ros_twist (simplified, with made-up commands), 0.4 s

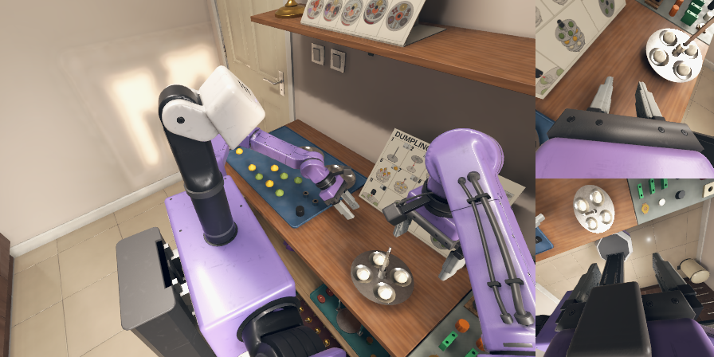R 369 -209 398, 0 0 -100, 0 -100 0, 94. L 496 116 119, 37 -61 -70, -85 -53 1, 41. Base. Camera 22 -379 863, 27 71 -66, 90 -43 -10

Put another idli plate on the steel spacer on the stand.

right_twist: {linear: {x: 0.000, y: 0.000, z: 0.000}, angular: {x: 0.00, y: 0.00, z: 0.00}}
right_gripper: {position: 0.094}
left_twist: {linear: {x: 0.102, y: 0.211, z: -0.014}, angular: {x: -0.03, y: -0.03, z: 0.10}}
left_gripper: {position: 0.044}
cmd_vel: {linear: {x: 0.000, y: 0.000}, angular: {z: 0.000}}
